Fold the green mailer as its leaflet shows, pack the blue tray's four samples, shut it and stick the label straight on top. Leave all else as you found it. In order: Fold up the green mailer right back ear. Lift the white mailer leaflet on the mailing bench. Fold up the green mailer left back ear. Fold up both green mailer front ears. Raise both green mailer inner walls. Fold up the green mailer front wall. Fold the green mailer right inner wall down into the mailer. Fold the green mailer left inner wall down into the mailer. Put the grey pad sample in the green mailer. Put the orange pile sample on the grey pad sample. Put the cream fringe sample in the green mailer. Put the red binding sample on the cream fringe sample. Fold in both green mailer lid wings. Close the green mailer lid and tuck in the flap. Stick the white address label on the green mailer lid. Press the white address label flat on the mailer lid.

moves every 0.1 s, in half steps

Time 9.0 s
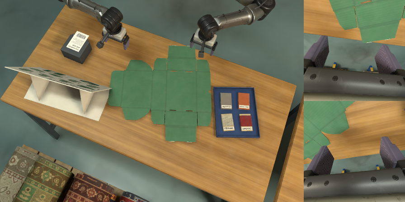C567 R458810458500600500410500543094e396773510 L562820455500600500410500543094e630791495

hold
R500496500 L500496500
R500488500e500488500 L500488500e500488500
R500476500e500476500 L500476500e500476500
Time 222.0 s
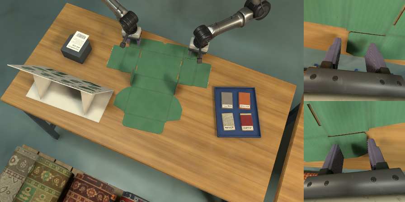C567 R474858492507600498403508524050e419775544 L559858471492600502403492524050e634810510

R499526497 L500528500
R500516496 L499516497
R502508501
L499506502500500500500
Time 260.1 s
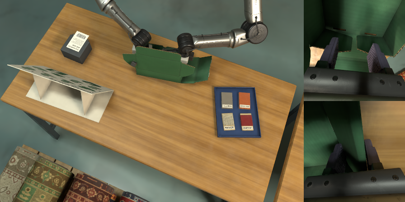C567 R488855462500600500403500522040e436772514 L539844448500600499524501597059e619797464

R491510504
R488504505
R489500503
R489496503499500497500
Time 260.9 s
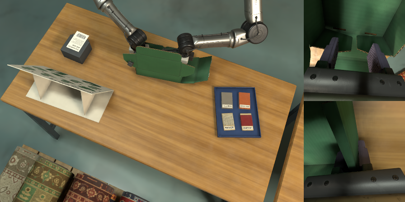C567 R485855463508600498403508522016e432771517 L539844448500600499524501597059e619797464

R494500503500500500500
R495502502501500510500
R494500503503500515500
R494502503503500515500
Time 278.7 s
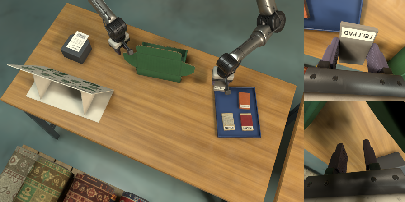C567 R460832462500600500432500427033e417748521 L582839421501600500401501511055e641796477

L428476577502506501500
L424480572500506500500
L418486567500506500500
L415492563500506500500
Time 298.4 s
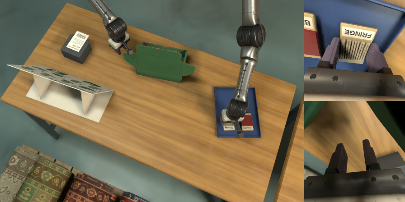C567 R460832462500600500432500427033e417748521 L594860374500600500400500496055e610784448

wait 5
L499488502
L500472504
L500450509
L498436517
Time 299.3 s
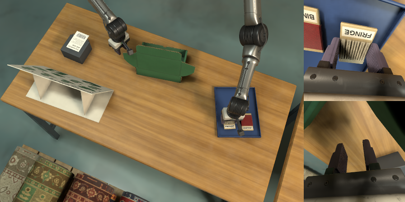C567 R460832462500600500432500427033e417748521 L594855375500600500400500496055e615785450

L490440543500502500500
L483454573502506501500
L478468598502508501500
L476474606502508501500
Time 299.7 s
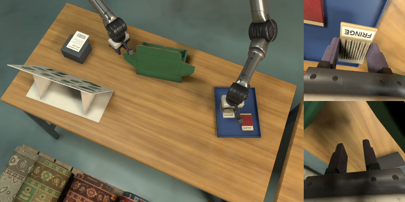C567 R460832462500600500432500427033e417748521 L591844388500600499400500499055e629790460

L474476609502508501500e557518558
L473476608502506501500e551514553
L471478607500506500500
L467480605503508499500
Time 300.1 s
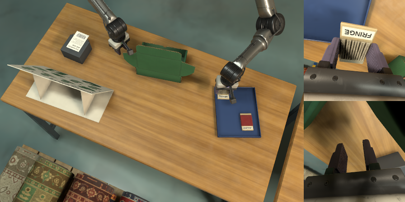C567 R460832462500600500432500427033e417748521 L586839410500600499400500504055e639794472

L460480599503508499500
L450484591502508501500
L438488585502508501500
L429492580500508500500
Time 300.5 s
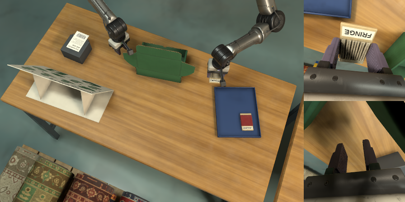C567 R460832462500600500432500427033e417748521 L576835429500600500400500510055e640797479

L417494569500508500500
L409496562500508500500
L403498556502508501500
L400498554502508501500
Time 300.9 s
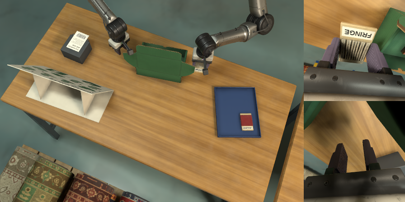C567 R460832462500600500432500427033e417748521 L558834443500600500401500516055e628804481

L399502547500506500500
L397502539500506500500
L392506530500506500500
L393510521500506500500
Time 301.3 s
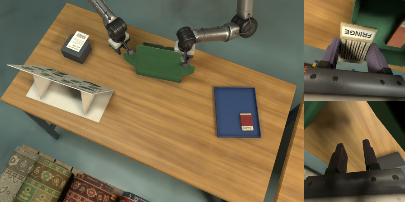C567 R460832462500600500432500427033e417748521 L536835451501600500402501520055e610808481

L413526514499504502500
L438546509501504503500
L472570505
L493586501
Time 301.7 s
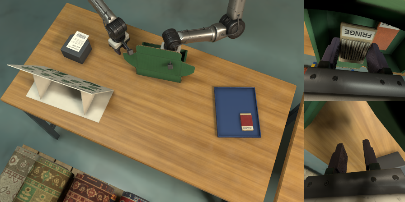C567 R460832462500600500432500427033e417748521 L522844453500600500403500523055e598809482

L503588499
L502578501
L502554501
L503528499
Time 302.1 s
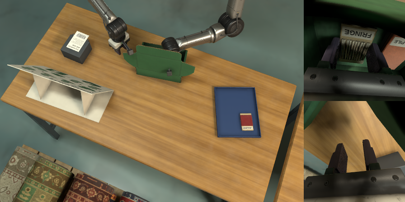C567 R460832462500600500432500427033e417748521 L522860453500600501403500523055e598811485

L501510498
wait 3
L500500500
hold
hold
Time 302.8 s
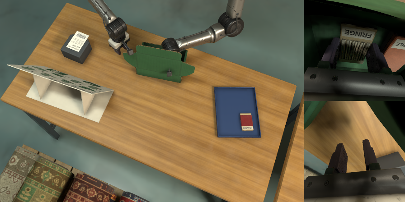C567 R460832462500600500432500427033e417748521 L522860453500600500403500523055e598811485

hold
L500500500500500500514
hold
hold
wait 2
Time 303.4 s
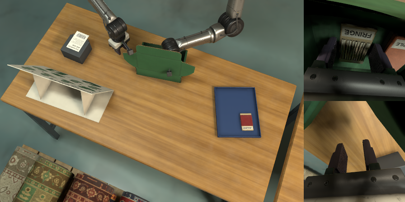C567 R460832462500600500432500427033e417748521 L522860453500600500403500523069e598811485

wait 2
L501502498
L503492499
L503468499498500499500
L501438498
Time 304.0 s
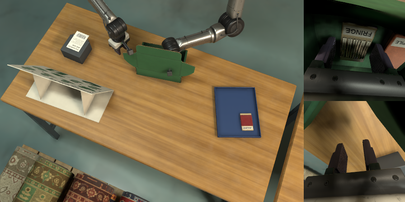C567 R460832462500600500432500427033e417748521 L523858453500600500403500523069e598811485

L499412497
L510404499
L534420496500498500500
L564444492501496498500
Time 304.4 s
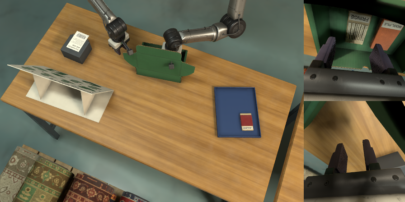C567 R460832462500600500432500427033e417748521 L525840453500600499403500522069e600809482

L590468485503496499500
L603482479501496498500
L608490470500494500500
L605494462500494500500e591476495
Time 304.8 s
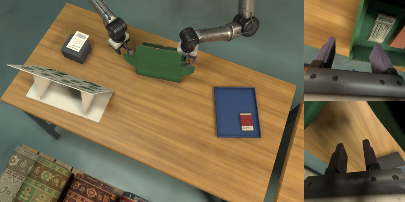C567 R460832462500600500432500427033e417748521 L545835448500600500402500519069e617808482

L601498453500494500500
L598500446501494498500
L595502443500494500500
L593504442500494500500
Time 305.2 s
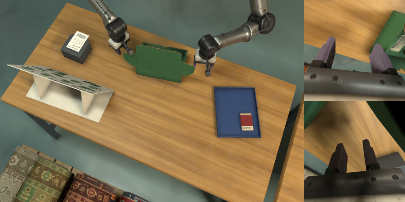C567 R460832462500600500432500427033e417748521 L566835438500600500401500515069e634802481

L590506435500494500500
L584510430500494500507
L577514426500494500500
L573516421498494499500
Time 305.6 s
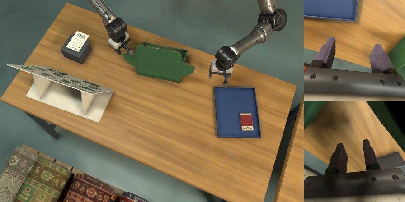C567 R460832462500600500432500427033e417748521 L583837424500600500401500511069e644795479

L568518417498494499500
L566522413500494500500
L562524411500494500500
L562524411498494499500
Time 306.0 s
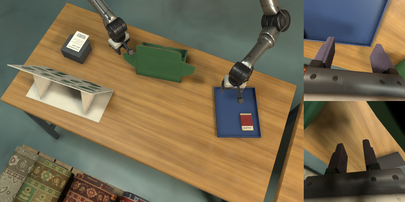C567 R460832462500600500432500427033e417748521 L597841406500600500400500506076e644791473

L561524410498494499500
L561524410498494499500
L561524410498494499500
L555522421
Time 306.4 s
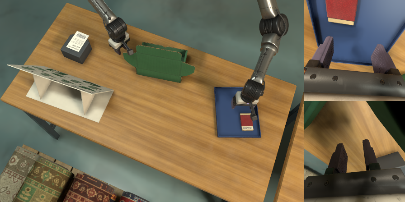C567 R460832462500600500432500427033e417748521 L610846387500600500400500502076e639787463

L540516440500496500500
L524510461
hold
L502502496
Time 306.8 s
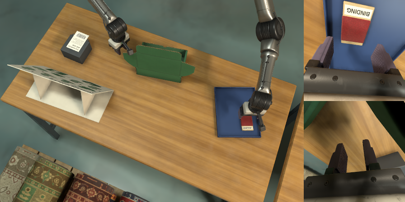C567 R460832462500600500432500427033e417748521 L617848378499600500400499500076e633784456

hold
hold
L500512491
L500524484501498498500
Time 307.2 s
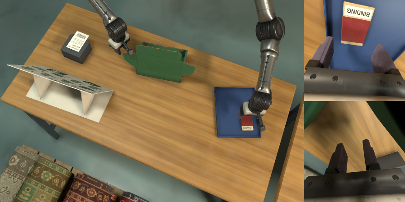C567 R460832462500600500432500427033e417748521 L617849378500600500400500500076e632784456

L499540477
L500548475498496499493
L500544484
L499532493
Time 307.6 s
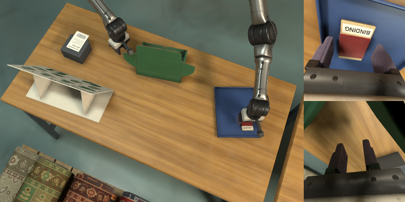C567 R460832462500600500432500427033e417748521 L617858373500600500400500498076e622782449

L501516498
hold
hold
L502500501500500500480
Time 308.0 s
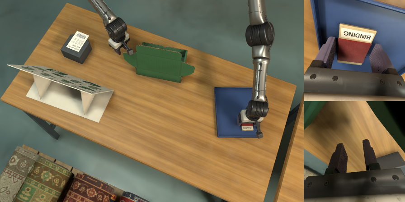C567 R460832462500600500432500427033e417748521 L617860373500600500400500498069e620781448

hold
L500502500
hold
hold
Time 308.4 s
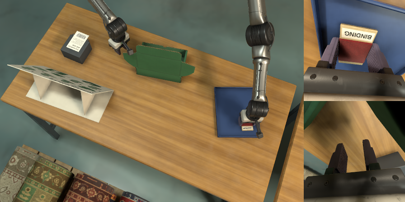C567 R460832462500600500432500427033e417748521 L617860373500600500400500498057e620781448

hold
L499488502500500500490
L499472502
L499450506
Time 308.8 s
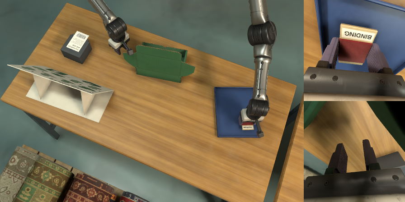C567 R460832462500600500432500427033e417748521 L617857373500600500400500498057e622782450

L494438515
L481442535502502501500
L464458558502504501500
L450470580502506501500
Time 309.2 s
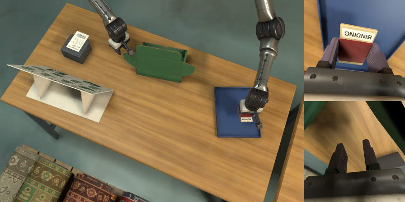C567 R460832462500600500432500427033e417748521 L612846382501600500400501500057e634785458

L444478590502506501500
L440480593502506501500
L441480591502506501500e534516546
L441480591502506501500e527514542
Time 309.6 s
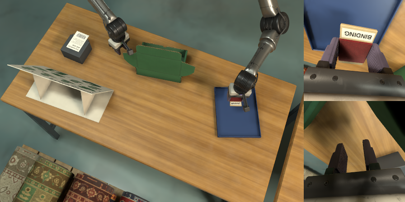C567 R460832462500600500432500427033e417748521 L600841401501600499400501504057e642790469

L440480593502506501500
L438482592502506501500
L435482590500506500500
L432484586500506500500
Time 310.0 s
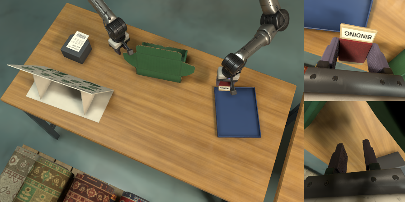C567 R460832462500600500432500427033e417748521 L587837419501600499400501508057e645793477

L428486581502506501500
L423490574502506501500
L417492569502506501500
L413494564500508500500
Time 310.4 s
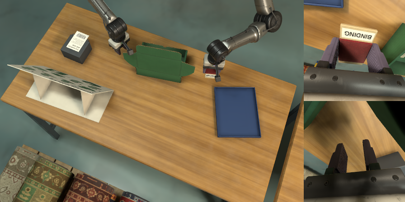C567 R460832462500600500432500427033e417748521 L571835434500600500401500513057e639799480

L408496559500508500500
L406498556500506500500
L405500553502506501500
L402502549502506501500
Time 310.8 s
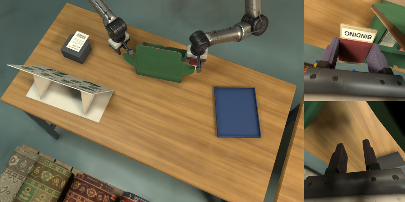C567 R460832462500600500432500427033e417748521 L551834446500600500402500518057e625805481

L400502541500506500500
L394504531500506500500
L396508523500506500500
L409518516
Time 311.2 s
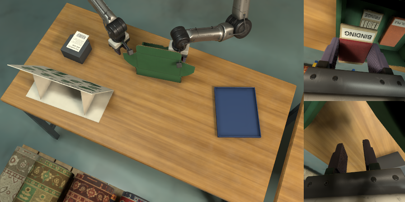C567 R460832462500600500432500427033e417748521 L530836452501600500402501522057e606809481

L428534511499504502500
L458560506
L486578501
L502582501
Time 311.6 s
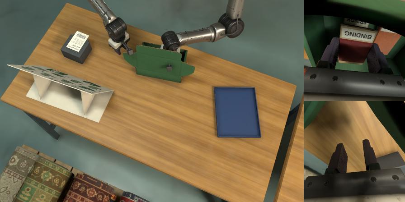C567 R460832462500600500432500427033e417748521 L522849453500600500403500523057e598810483

L504574500
L502550501
L500526500
L501510498
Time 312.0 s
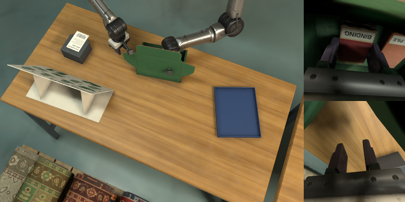C567 R460832462500600500432500427033e417748521 L522858453500600500403500523057e598811485

hold
hold
R500500500500498500500 L501500498500500500512
R499498497
R497494496500496500500
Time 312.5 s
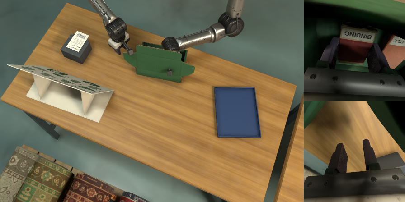C567 R460832462500600500433500426033e417748521 L523858453500600500403500523063e598811485

R498490495500494500500 L500494500
R498486492500492500500 L500472500e503496490
R499484490500490500500 L500446500e504494484
R498480487500488500500 L501418498
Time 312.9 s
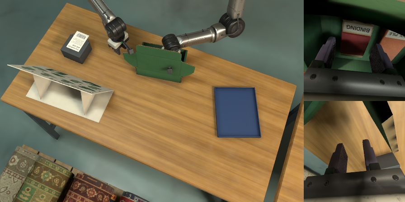C567 R460829461500600500437500422033e417747520 L523850453500600500403500523069e599810483

R496478486501486498500 L503406499500504500465
R496476486501486498500 L510418499501514498500
R496476486500486500500 L521440495501524498500
R499476486502486501500 L532458492500532500500
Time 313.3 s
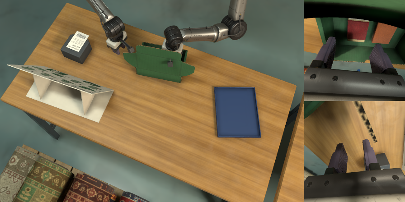C567 R459824458500600500446501416033e417744519 L526835452500600500406500534069e600808479

R499478486502486501500 L536468492500536500500
R497478485500486500500 L537474491501538498500e543476462
R494478485500486500500 L534474491501538498500e550462445
R494476485500486500500 L535474490502540501500e554450434
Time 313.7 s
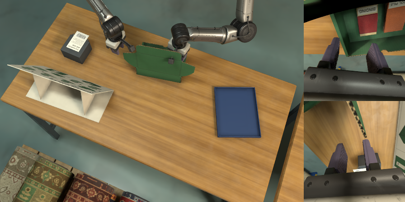C567 R458820455500600501455501411033e417741518 L533829451500600499419501559051e609803471

R497476485501486498500 L537472491502540501500e556444430
R498476487501486498500 L537472491500538500500e551444439
R496476486500486500500 L537472491500538500500e544454458
R496476486500486500500 L535472490503538499500
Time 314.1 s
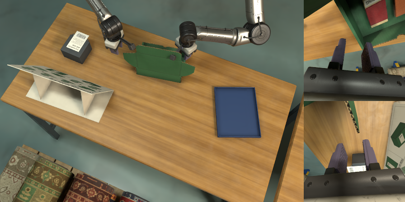C567 R457815452501600501464501407033e418739516 L541823449500600499439501579034e620792459

R496478486502486501500 L533472490503538499500
R498478487502486501500 L530470487500538500500
R500478487500486500500 L527468483500540500500
R505478487500488500500 L525464479500540500500e527458471
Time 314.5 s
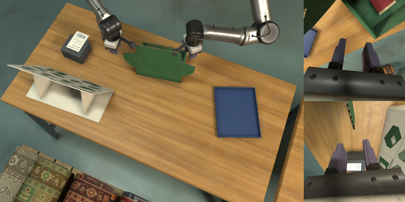C567 R457810449500600502473502404033e418736515 L547817446500600500463500593034e626786455

R511478488500492500500 L521460478500538500500e526444462
R518480487500494500500 L522460476500538500500e525444463
R525482488 L521460475500538500500
R530484491 L518462476501538498500
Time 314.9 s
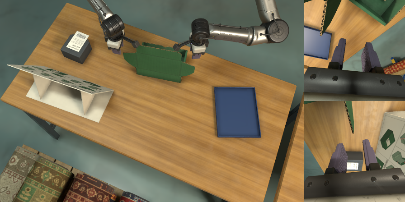C567 R461806447500600502477502403033e420734512 L551808441500600499490500600034e631775448

R532484492 L515462469503538499500
R526488494e510488485 L503472449503538499500
R522490494 L489482432502536501500
R514494496 L482490438502528501500
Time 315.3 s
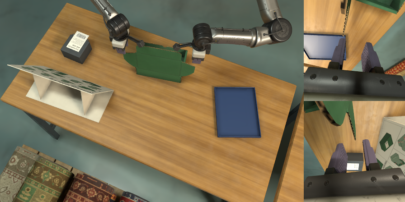C567 R467803445500600502477502403033e422733509 L551803430500600501516499599034e631769443

R508496498 L486494456503520499500
L492498477
L498500492500504500500
R500500500
